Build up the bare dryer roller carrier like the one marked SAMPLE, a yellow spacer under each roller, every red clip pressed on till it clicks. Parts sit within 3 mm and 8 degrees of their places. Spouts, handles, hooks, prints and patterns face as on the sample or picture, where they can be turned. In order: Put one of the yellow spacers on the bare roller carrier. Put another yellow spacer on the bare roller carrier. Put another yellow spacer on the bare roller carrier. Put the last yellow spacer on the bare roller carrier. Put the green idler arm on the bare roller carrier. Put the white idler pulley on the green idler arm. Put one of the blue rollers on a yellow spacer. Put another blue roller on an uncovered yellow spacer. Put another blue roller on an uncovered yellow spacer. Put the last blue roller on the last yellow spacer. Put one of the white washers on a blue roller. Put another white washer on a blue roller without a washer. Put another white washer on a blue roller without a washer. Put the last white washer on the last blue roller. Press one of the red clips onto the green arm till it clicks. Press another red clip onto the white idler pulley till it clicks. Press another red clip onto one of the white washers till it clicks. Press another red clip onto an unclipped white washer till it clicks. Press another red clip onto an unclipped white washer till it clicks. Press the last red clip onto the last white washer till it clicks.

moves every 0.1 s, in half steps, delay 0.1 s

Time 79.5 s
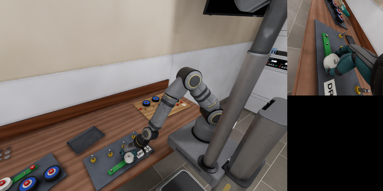C531 R485668366500600500400500509047t513510604i518569605m504570605e551557387

R502462506t500499500i500501500m500501500
R509442519t500498500i500502500m500502500
R516434539500504500500t500498500i500502500m500502500
R530444572500508500500t500494500i500505500m500505500
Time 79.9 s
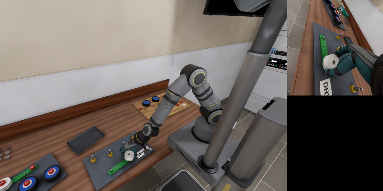C531 R486662367500600500400500509051t513508605i518572605m504572605e555553386

R542462602500512500500t500489500i500510500m500510500
R551482621500516498500t500485500i500514500m500515500
R556494629500518498500t500486499i500513499m500514500
R558500631500520498500
